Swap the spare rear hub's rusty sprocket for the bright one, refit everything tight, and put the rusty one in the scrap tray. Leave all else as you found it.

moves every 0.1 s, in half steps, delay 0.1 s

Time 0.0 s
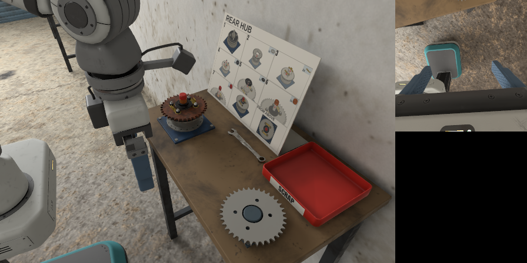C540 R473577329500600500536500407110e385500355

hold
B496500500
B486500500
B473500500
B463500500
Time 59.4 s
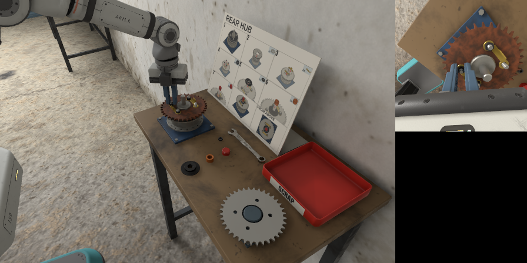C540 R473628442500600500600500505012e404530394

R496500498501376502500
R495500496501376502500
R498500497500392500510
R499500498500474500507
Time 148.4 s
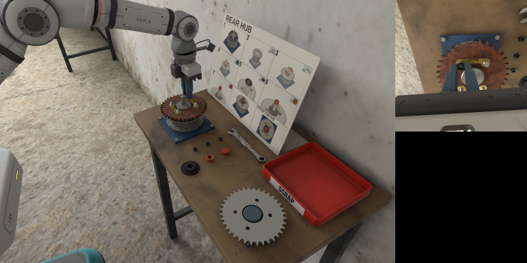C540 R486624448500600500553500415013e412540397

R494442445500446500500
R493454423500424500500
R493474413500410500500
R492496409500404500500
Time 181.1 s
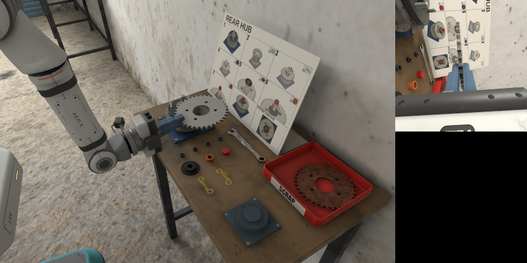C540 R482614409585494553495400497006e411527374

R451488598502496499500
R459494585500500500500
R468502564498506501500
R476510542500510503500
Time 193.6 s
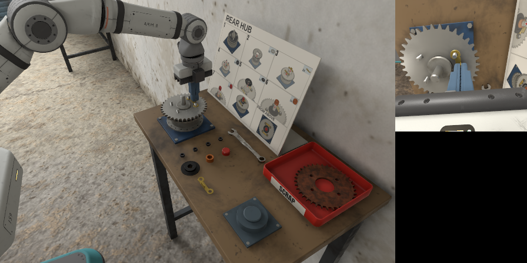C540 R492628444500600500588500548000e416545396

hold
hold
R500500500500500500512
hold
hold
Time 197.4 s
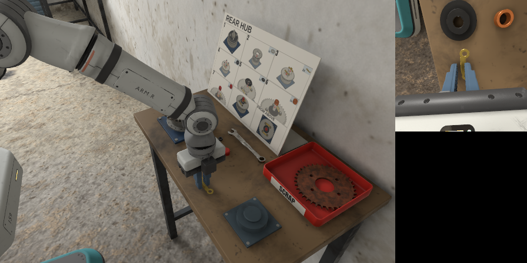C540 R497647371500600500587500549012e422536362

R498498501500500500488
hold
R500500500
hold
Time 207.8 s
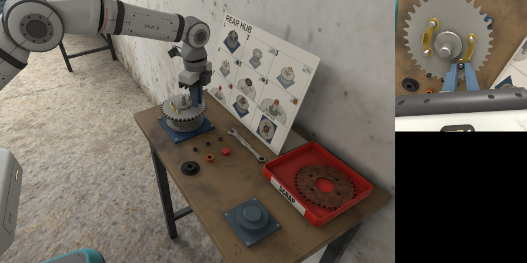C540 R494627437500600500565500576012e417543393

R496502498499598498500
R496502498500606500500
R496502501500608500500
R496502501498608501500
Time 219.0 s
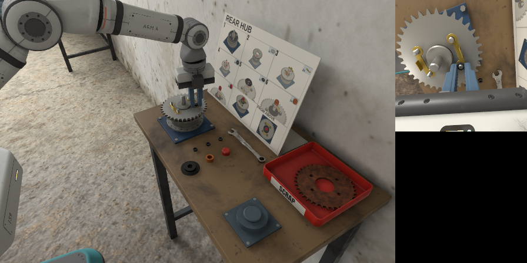C540 R493628437500600500600500504013e416542393

R497500502500624500497
R497498502500624500505
R498498504500608500510
R501498502500526500506
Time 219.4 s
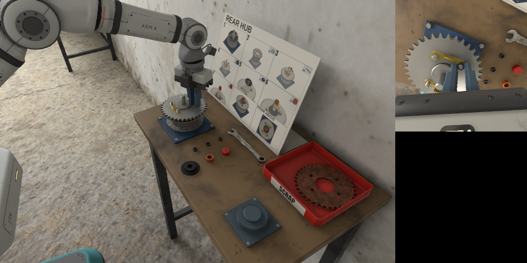C540 R492628437500600500567500426012e415542393

R502500499500436500500
R502500496500386500500
R503500498500376500500
R504500499500376500500
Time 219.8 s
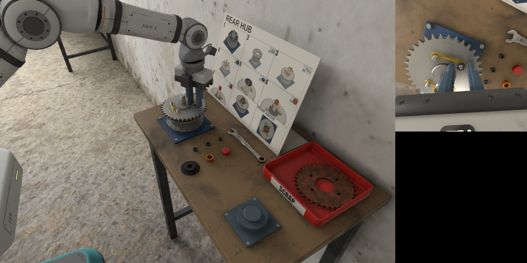C540 R493628437500600500592500461018e416542393

R504500499500376500500
R504498499500376500500
R506498501500376500500
R505500504500376500500
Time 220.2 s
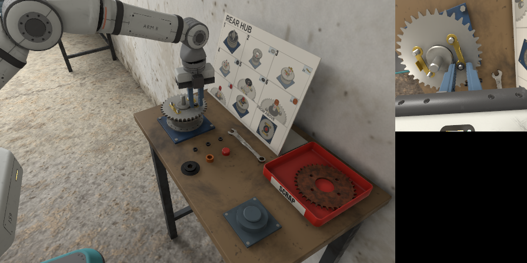C540 R494628437500600500588500547018e416543393

R502502503501392502491
R498500501500474500500
R498498497500564500500
R496498498500614500500
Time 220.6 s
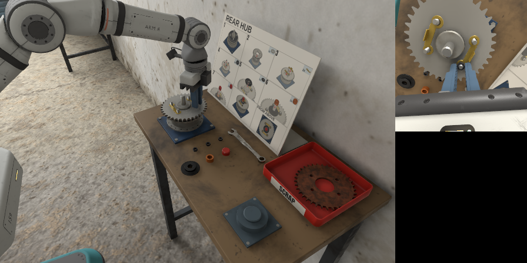C540 R494628437500600500554500584013e417544393

R496498498500626500500
R494498499499626498497
R496498501499624498497
R496498501500624500497
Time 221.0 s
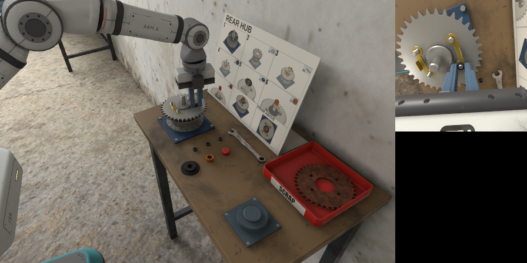C540 R493628437500600500599500515013e416542393

R497498502500624500505
R496498505500624500500
R498498504500608500510
R501498502502526499506
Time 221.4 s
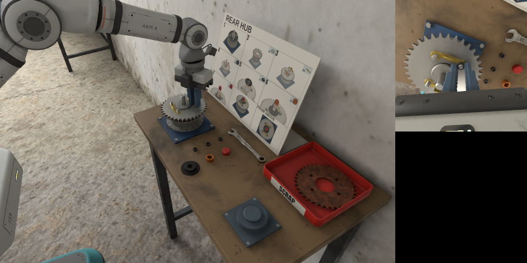C540 R492628437499600500567500426012e416542393

R503498500502436499500
R504498499502386499500
R505502496500376500500
R505500496500376500500
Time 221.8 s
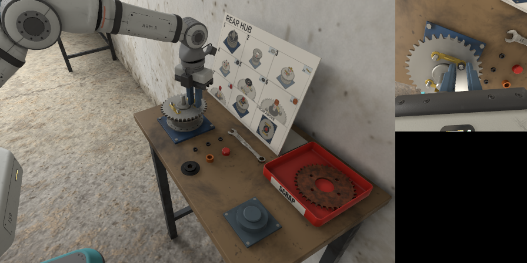C540 R493628437500600500592500461018e416542393

R504500499502376499500
R504498502502376499500
R504498502500376500500
R504500502500374500500
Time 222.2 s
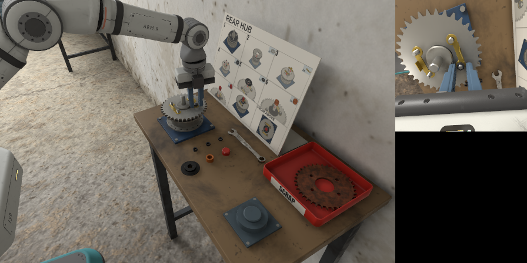C540 R494628437500600500588500547018e416543393

R502502503500392500491
R500500500500474500500
R496500498500566500500
R496498498500614500500
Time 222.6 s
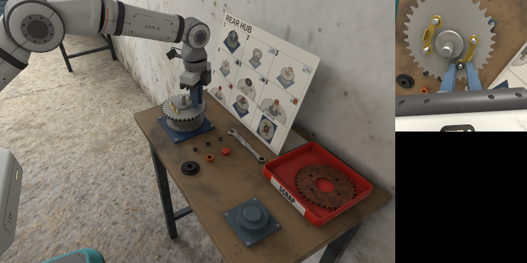C540 R494628438500600500554500584015e417544393

R496498498500624500500
R496498498500624500500
R496498501500624500500
R496498501500624500500
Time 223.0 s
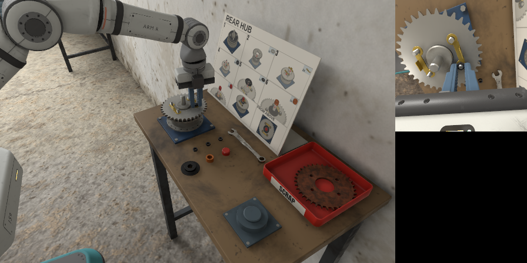C540 R493628437500600500600500505012e416542393

R497498502500624500500
R497498502500626500500
R498498504499618498500
R500498503500574500500
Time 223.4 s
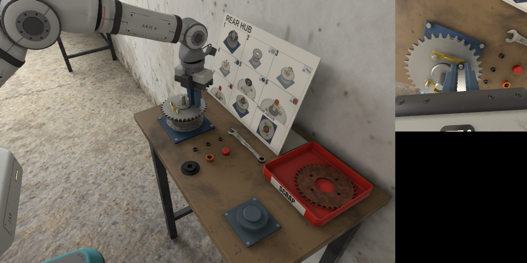C540 R492628437500600500574500433012e416542393

R501498502500530500500
hold
hold
R502498499502448499510
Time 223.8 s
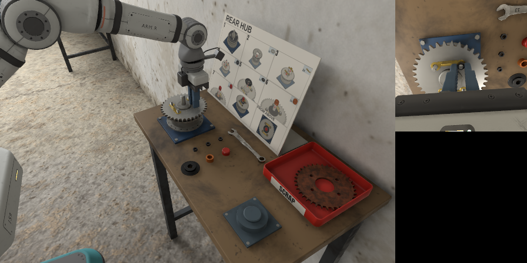C540 R492628438500600500547500412012e416542393

R503498498502398499506
R505498496502376499500
R504500499500376500500
R504502499500376500500
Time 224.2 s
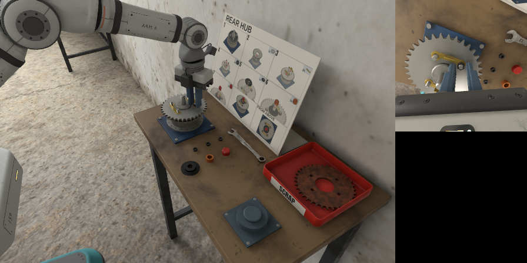C540 R493628437500600500592500461018e416542393

R504500499500376500500
R504498499500376500500
R504500502500376500500
R502500503500376500500
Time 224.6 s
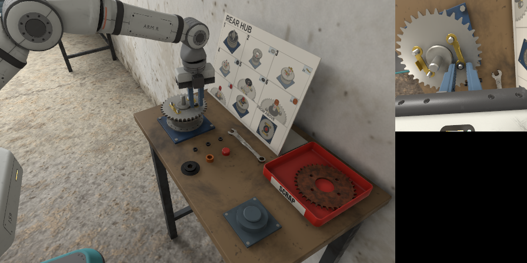C540 R494628437500600500593500537018e416543393

R502500503500392500491
R500500500500474500500
R498500497500564500500
R496500498502614499500
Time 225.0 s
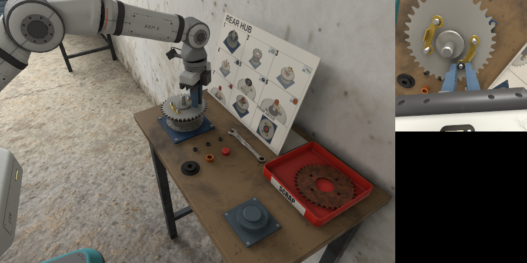C540 R494628437500600499554501584014e417544393

R496500498500624500500
R496500501500626500496
R496500501500626500504
R496500501500624500500
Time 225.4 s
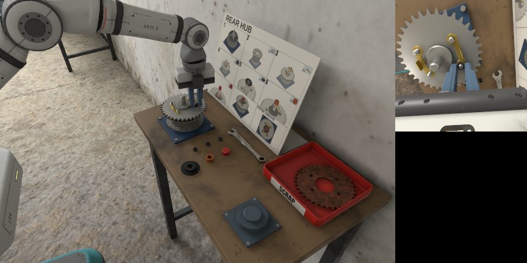C540 R493628437500600500599500515013e416542393

R496500501500624500500
R497500502500624500500
R497500502500608500510
R498500501500524500506
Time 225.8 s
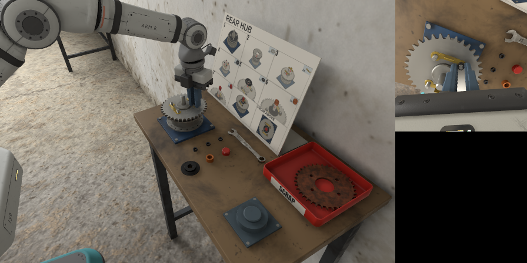C540 R492628437500600500574500433012e415542393

R502500499500434500500
R503500498500386500500
R505498496500378500500
R505498496500376500500
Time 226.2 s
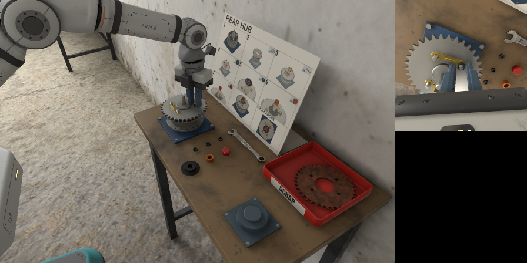C540 R492628437501600500587500451018e415542393

R504500499500376500500
R504500502500376500500
R504500502500376500500
R504500502500374500500
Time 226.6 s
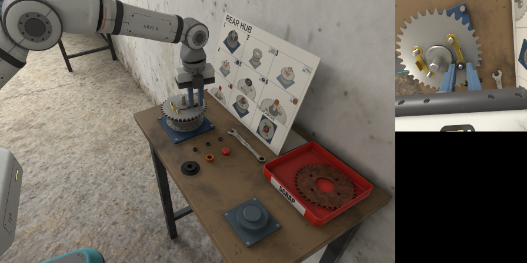C540 R493628437500600500593500537018e416543393

R502500503500392500491
R498498501500474500500
R496498498500566500500
R496498495500614500500
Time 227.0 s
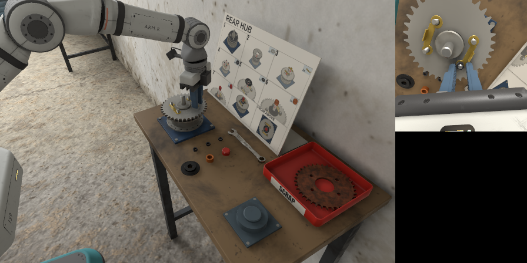C540 R494628437500600500560500580014e416543393

R496500498500624500500
R496500498500624500500
R496498501500624500500
R496498501498624501500
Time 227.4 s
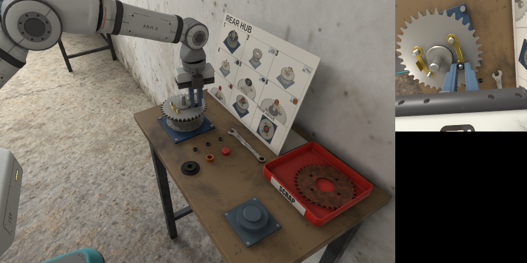C540 R493628437500600500599500515012e416542393

R496498501498624501500
R497498502500624500500
R497498502500608500510
R500498500500526500506
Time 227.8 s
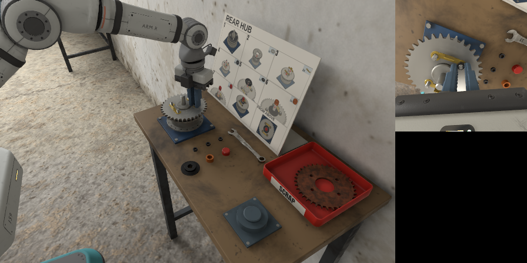C540 R492628437500600500567500426012e416542393

R502498499500436500500
R503500498502386499500
R503500498502376499500
R503500498500376500500
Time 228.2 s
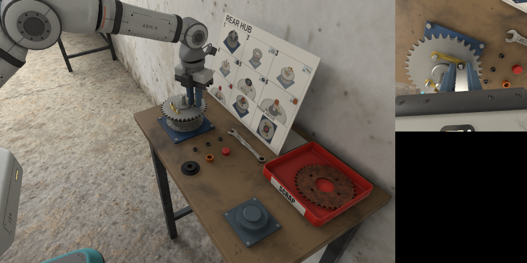C540 R493628437500600500592500461018e416542393

R504500499500376500500
R506500501500376500500
R504498502502376499500
R502500503500376500500
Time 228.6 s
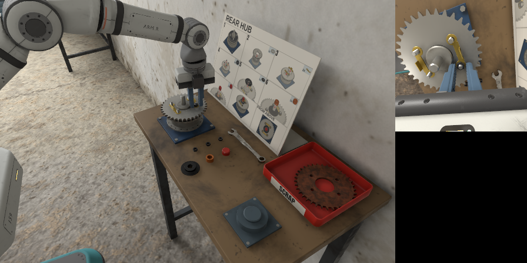C540 R494628437500600500588500547018e416543393

R502500503500392500491
R501500502500474500500
R498500497500564500500
R495500496500614500500
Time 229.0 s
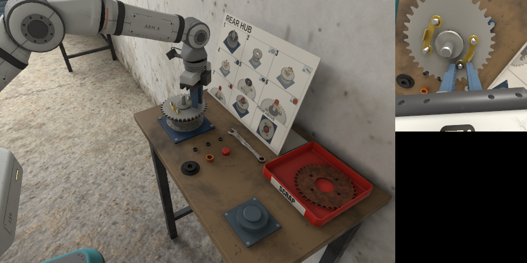C540 R494628437500600500560500580013e417543393

R496500498500626500500
R494500499500626500500
R496498501500624500497
R496498501500624500497
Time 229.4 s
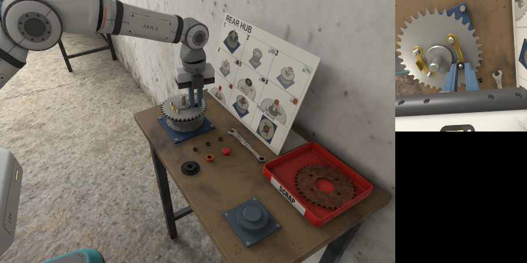C540 R493628437500600500600500504012e416542393

R497498502500624500497
R497498502500624500497
R498498504500608500510
R501498502500526500506
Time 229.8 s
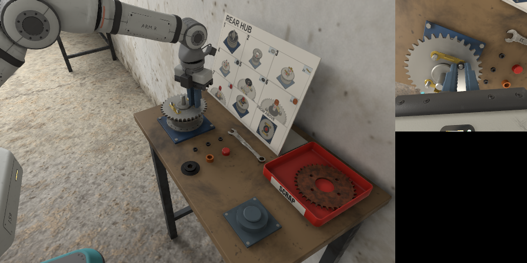C540 R492628437500600500567500425012e415542393

R502498499500434500500
R503500498500386500500
R503500498500376500500
R506500498500376500500
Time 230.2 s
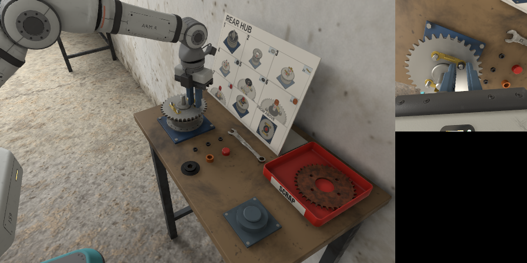C540 R492628437500600500587500451018e416542393

R504500499500376500500
R504500499500376500500
R504498502501376502500
R502500503501376502500
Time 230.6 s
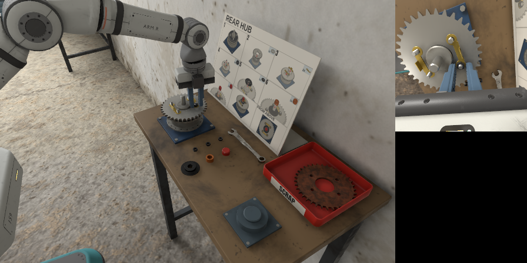C540 R493628437500600500593500537018e416543393

R502500503502390499491
R500500500502470499500
R498498497500556500500
R498500497500604500500
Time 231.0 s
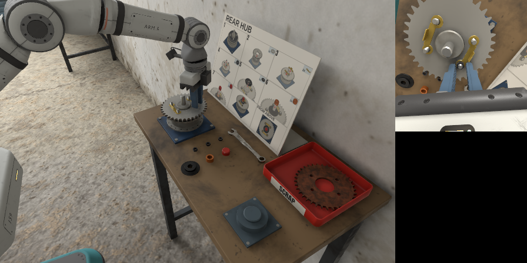C540 R494628437500600500558500581014e417543393

R496500498500612500500
R497500500500612500500
R496500501498612501497
R496500501498614501497
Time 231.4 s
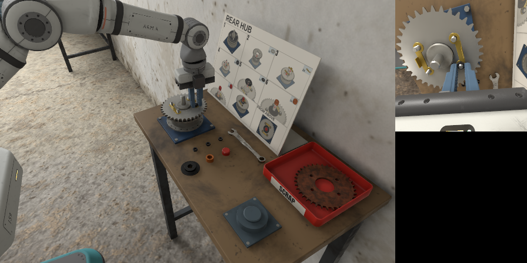C540 R493628437500600500599500515012e416542393

R497500502500614500497
R497500502499612498497
R498500504499604498497
R500500503500568500505
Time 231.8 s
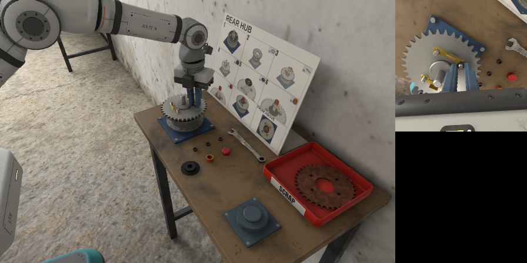C540 R492628437500600500585500447012e416542393

hold
hold
hold
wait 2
R501498502502482499510
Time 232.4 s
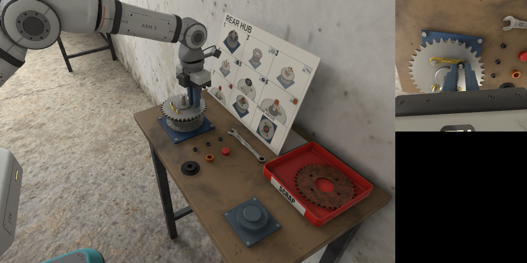C540 R492628437500600500565500424012e416542393

R503498500502460499506
R504498499500428500500
R503500498500402500500
R503500498500390500500
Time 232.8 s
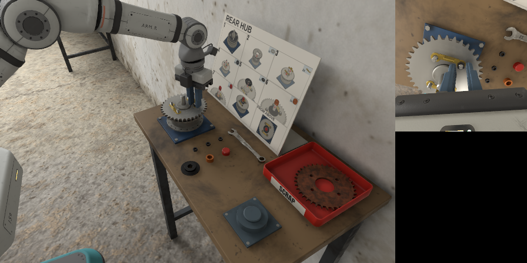C540 R492628437500600500583500444018e416542393

R504498499503388500500
R504500499501388502500
R504500499500388500500
R502500503500388500500
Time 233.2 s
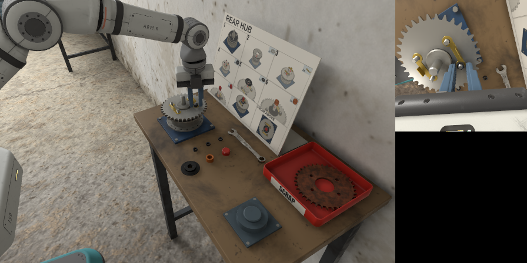C540 R493628437500600500598500521018e416543393

R502500503502390499500
R502504503502404499500
R503504500500424500500
R501504502500452500500
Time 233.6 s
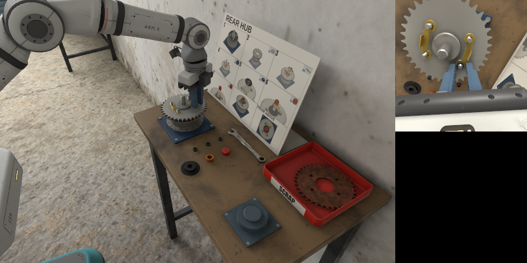C540 R494628438500600500556500583018e417543393

R500504500500478500482
R500500500500496500500
R500498500500504500500
hold
